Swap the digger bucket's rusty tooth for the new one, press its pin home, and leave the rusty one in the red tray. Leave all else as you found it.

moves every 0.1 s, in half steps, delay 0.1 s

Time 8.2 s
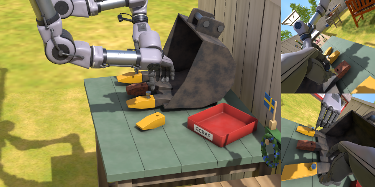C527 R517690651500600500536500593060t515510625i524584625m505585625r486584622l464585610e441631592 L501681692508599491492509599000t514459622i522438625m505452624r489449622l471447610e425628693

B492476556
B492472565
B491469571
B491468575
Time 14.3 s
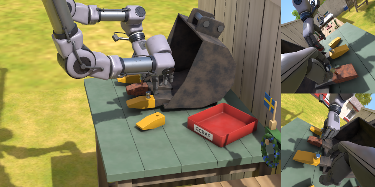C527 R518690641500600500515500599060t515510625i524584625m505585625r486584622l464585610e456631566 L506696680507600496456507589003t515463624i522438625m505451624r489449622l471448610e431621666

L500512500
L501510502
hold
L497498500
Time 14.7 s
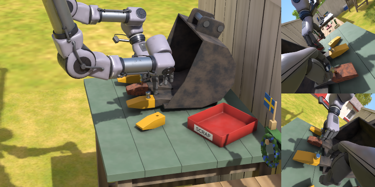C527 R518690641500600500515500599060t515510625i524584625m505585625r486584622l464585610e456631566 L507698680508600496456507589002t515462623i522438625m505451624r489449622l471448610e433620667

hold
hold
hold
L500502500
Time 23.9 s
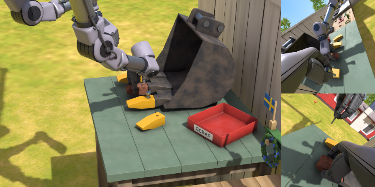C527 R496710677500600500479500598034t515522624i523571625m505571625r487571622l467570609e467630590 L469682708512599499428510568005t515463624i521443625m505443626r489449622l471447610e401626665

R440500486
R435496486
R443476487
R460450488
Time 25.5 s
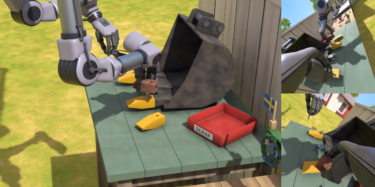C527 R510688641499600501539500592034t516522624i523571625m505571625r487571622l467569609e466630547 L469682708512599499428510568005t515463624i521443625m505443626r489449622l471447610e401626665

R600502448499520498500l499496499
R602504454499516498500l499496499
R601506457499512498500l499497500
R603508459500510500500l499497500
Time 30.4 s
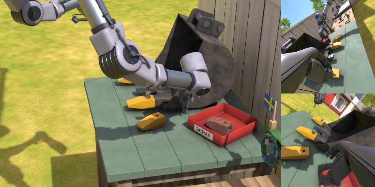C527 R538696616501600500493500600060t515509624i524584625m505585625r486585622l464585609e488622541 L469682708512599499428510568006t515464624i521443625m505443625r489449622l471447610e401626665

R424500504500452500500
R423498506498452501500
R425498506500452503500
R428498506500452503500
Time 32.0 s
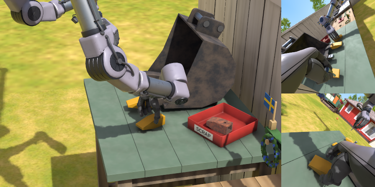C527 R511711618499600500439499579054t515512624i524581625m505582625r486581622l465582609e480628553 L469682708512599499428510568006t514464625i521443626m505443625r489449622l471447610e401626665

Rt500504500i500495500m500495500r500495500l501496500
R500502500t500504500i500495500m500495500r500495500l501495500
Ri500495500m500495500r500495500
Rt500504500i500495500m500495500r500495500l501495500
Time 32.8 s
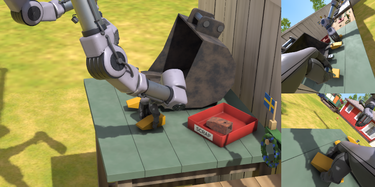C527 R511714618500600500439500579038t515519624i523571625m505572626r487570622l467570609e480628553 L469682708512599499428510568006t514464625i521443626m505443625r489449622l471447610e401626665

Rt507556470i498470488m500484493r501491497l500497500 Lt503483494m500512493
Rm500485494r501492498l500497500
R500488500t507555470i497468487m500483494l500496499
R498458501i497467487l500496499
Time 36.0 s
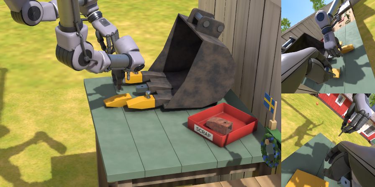C527 R481702673500600500476500597031t515524625i523570626m505570625r487569622l467569609e453633583 L469682708512599499428510568006t515464625i521443626m505443625r489449622l471447610e401626665

R498496476500494500500t500488500i501511500m500511500r499512500l498511500
R497498474500494500500t500489500i501510500m500510500r499510500l498508500
R497498474500494500500t500493500l499506500
R496498473500494500500l499504500
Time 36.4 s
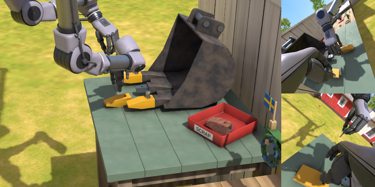C527 R480701667500600500472500596056t515511625i524582626m505582625r486583621l465581609e452633578 L469682708512599499428510568006t515464625i521443626m505443625r489449622l471447610e401626665

R499498473500494500500
R499500473500494500500
R498500476500494500500
R497498477500494500500
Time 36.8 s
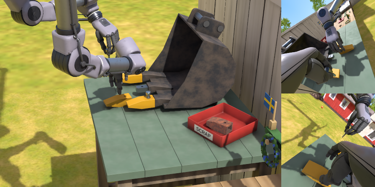C527 R480701662500600500468500595058t515510625i524583626m505583625r486583621l464584609e451634574 L469682708512599499428510568006t515464625i521443626m505443625r489449622l471447610e401626665

R499498483
hold
hold
hold
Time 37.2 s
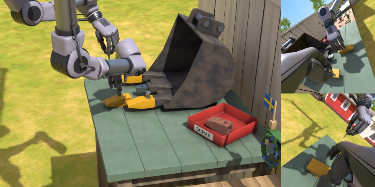C527 R480701660500600500466500594058t515510625i524583626m505583625r486583621l464584609e451634572 L469682708512599499428510568006t515464625i521443626m505443625r489449622l471447610e401626665

hold
R500522500t500501500r500499500l500499500
R500544500498500501500i500499500m500499500
R500552500
R500548500t500502500m500498500r500498500l500499500
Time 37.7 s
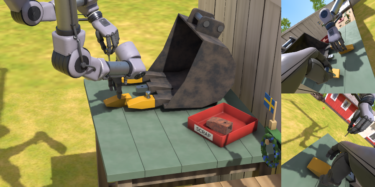C527 R480707660500600500466500594057t515511625i524583626m505583625r486583621l464583609e453634574 L469682708512599499428510568006t515464625i521443626m505443625r489449622l471447610e401626665

R500536500t500505500i500496500m500495500r500495500l501496500
R500524500i500495500m500495500l501496500
R500512500t500504500i500495500m500495500r500495500l501496500
R500504500t500504500i500495500m500495500r500495500l501496500
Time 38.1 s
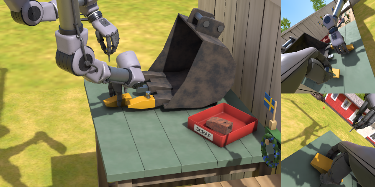C527 R480714660500600500466500594048t515515625i523578626m505578625r486578621l465579609e455634575 L469682708512599499428510568006t515464625i521443626m505443625r489449622l471447610e401626665

Rt500504500i499494500m500495500r500495500l501496500
Rt500504500i499494500m500495500r500495500l501496500
Rt500504500i499494500m500495500r500495500l501496500
Rt500500499i500498500m500499500r500495500l501495500
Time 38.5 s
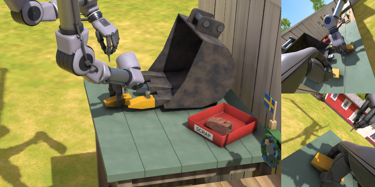C527 R480714660500600500466500594039t515518625i523572626m505572626r487572622l466573609e455634575 L469682708512599499428510568006t515464625i521443626m505443625r489449622l471447610e401626665

Rt502523495i499488497m500495498r500498500l501494500
Rt505544483i498477493m500489496r500495499
Rt507557470i497469488m500484494r501492498
Rt507555470i497469487l500496499
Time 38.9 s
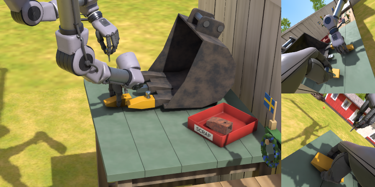C527 R480714660500600500466500594035t515521624i523571626m505571625r487571622l467570610e455634575 L469682708512599499428510568006t515464625i521443626m505443625r489449622l471447610e401626665

R500496503t507555469i497467486m500482493l500496499
R500480510500502500500l500496500
R502464524500506500500i497466486l500496500
R502468547502510499500r501492498l500496500
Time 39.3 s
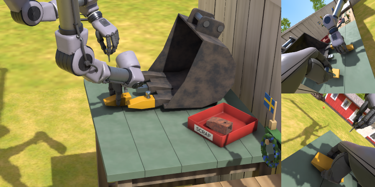C527 R479711661500600499468500595034t515522624i523571626m505571625r487571622l467570609e454634576 L469682708512599499428510568006t515464625i521443626m505443625r489449622l471447610e401626665

R503482562502514499500
R505492560501514502500
R509496547500510500500 Lt501483494
R514500527
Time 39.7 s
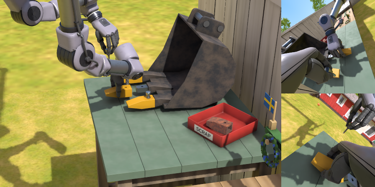C527 R481709673500600500476500597034t515522624i523571626m505571625r487571622l467569609e455632585 L469682708512599499428510568006t515464625i521443626m505443625r489449622l471447610e401626665

R517500512500502500500
R515498503
hold
R500496500502500499500
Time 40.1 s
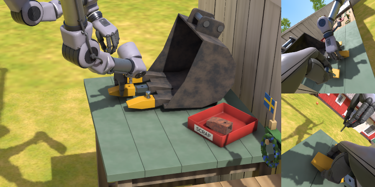C527 R483710674499600500477500597034t515522624i523571626m505571625r487571622l467569609e458632586 L469682708512599499428510568006t514464624i521443626m505443625r489449622l471447610e401626665

hold
hold
hold
R504498505
R507498505497498500500m500482494l499496500
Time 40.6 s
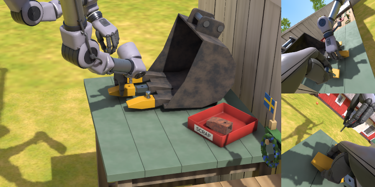C527 R483710674500600500477500597034t515522624i523571626m505571625r487571622l467569609e458632586 L469682708512599499428510568006t514464624i521443626m505443625r489449622l471447610e401626665

R511496504l499496500
R512494503l499496499
R510496502l499496499
R510498502i497467486l499496499
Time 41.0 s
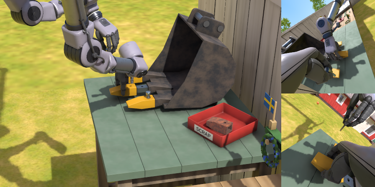C527 R485710675500600499476501597034t515522624i523571626m505571625r487570622l467569609e460632588 L469682708512599499428510568006t514464624i521443626m505443625r489449622l471447610e401626665

R511498504l499497500
R511496504l499497500
R511496504l499497500 Lt503484494
R510496502l499496500
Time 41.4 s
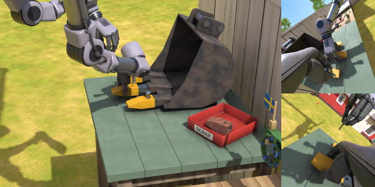C527 R487710675500600499476501597034t515522624i523571626m505571625r487570622l467570609e461631588 L469682708512599499428510568006t514464624i521443626m505443625r489449622l471447610e401626665

Rl499496500
R503496500r501491498l499496500
Rl499496500
Rl499496500
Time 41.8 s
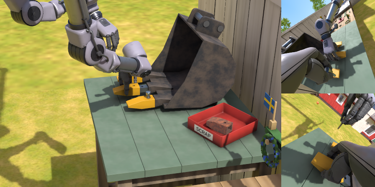C527 R488710676500600499476501597034t515522624i523571626m505571625r487570622l467569610e462631589 L469682708512599499428510568006t515464624i521443626m505443625r489449622l471447610e401626665

R504496502l499496499
R519496505l499496499
R536496510l499496499
R540496509l499497500
R532496508l499497500
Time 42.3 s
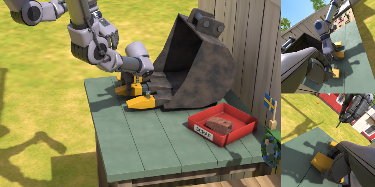C527 R493710677500600499476501597034t515522624i523571626m505571625r487570622l467569609e467630591 L469682708512599499428510568006t515464624i521443626m505443625r489449622l471447610e401626665

R522496505l499497500
R517496505l499496500
R511496504l499496500
Rl499496500
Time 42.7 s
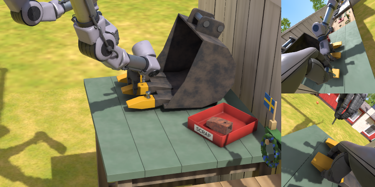C527 R496710677500600499476501597034t515522624i523571626m505571625r487570622l467569609e470629592 L469682708512599499428510568006t515464624i521443626m505443625r489449622l471447610e401626665

Rl499496500
Rl499496500
R505498503t504545480i498474491m500487495r500493498l499497500
R504500502t501517496i499491498m500495499r500498499l500499500
Rt500499500i500501500m500501500r500501500l500501500
R503498500
Rt499500500i500501500m500501500r500501500l500502500
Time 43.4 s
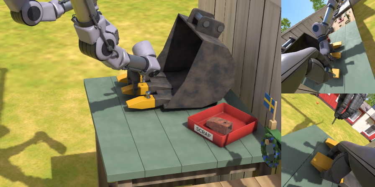C527 R497710678500600499476501597039t516518625i523572626m505572626r487571622l467570610e470629592 L469682708512599499428510568006t515464624i521443626m505443625r489449622l471447610e401626665

Ri500501500m500501500r500502500
R499498498t500497499i500505500m500505500r500505500l499505500
R499476498t500494499i501508499m500508499r499508500l498508500 L503500500500502503500
R500450500t500492500i501510500m500510500r499510500l498510500 L503500500499504506500
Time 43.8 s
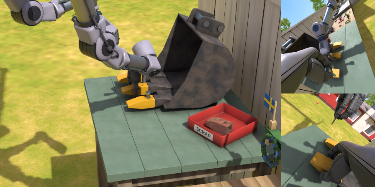C527 R497709678500600499476501597043t515517624i523575626m505575626r487574622l466573610e470629592 L469682708512599499428510568006t515464624i521443626m505443625r489449622l471447610e401626665

R501428502t499492500i501510500m500510500r499511500l498510500 L504500502499506506500
R500416500i501506500r499507500l499506500 L504502502499506506500
R499432498t500498500i500502500m500503500r500503500l499503500 L507502502501506504500
R500456500i500499500m500499500r500499500 L506502501501504504500
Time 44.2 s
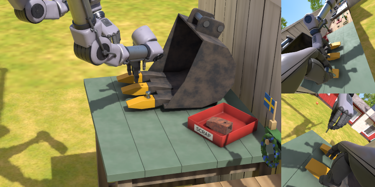C527 R497692678501600499476501597062t515509624i524586625m505586625r486586622l464584610e466631587 L470682708508600498431507572006t515464624i521443626m505443625r489449622l471447610e404623667

R500482500 L503502500500502503500
hold
Ri500499500
R500500500
B500500499
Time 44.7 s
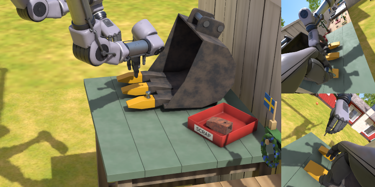C527 R497690677500600499476501597061t515509624i524584626m505584626r486584622l464585610e466631587 L471682708506600498431506572006t515464624i521443626m505443625r489449622l471447610e405623668

B500500491
B500500475
B500500457
B500500443
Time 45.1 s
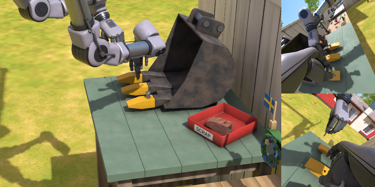C527 R502690671500600499483501599061t515509624i524584626m505584626r486585622l464585610e465631583 L478682704506600497436506577006t515464624i521443626m505443625r489449622l471447610e410623667

B500500436
B500500432
B500500434
B500500442
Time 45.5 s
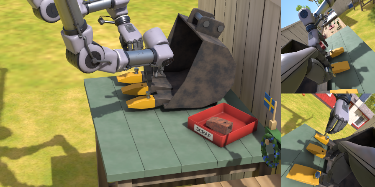C527 R513690654500600499500501600061t515509624i524584626m505584626r486584622l464585610e462631575 L495682690506600496450506586006t515464624i521443626m505443625r489449622l471447610e420623666

B500500455
B500500471
B500500488
hold
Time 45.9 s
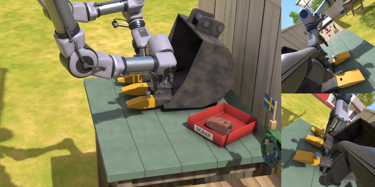C527 R519690640500600499512501599061t515509624i524584626m505584626r486584622l464585610e458631567 L505682678505600496461506592006t515464624i521443626m505443625r489449622l471447610e429623663

hold
hold
hold
L500520500498500501500
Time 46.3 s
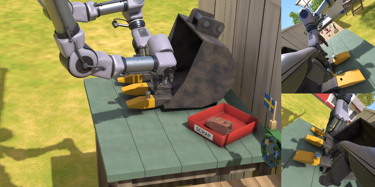C527 R518690641500600499511501599061t515509624i524584626m505584626r486584622l464585610e458631567 L504682679505600496460506592006t515464624i521443626m505443625r489449622l471447610e429623663

L500538500498500504500
L501542502498500504500
L503536500498500504500
L500530500
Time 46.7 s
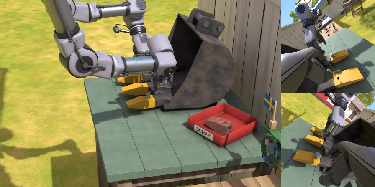C527 R518690641500600499512501599061t515509624i524584626m505584626r486584622l464585610e458631567 L504691679502600494460507592006t515464624i521443626m505443625r489449622l471447610e432620666

L500518500
L498510501
hold
hold
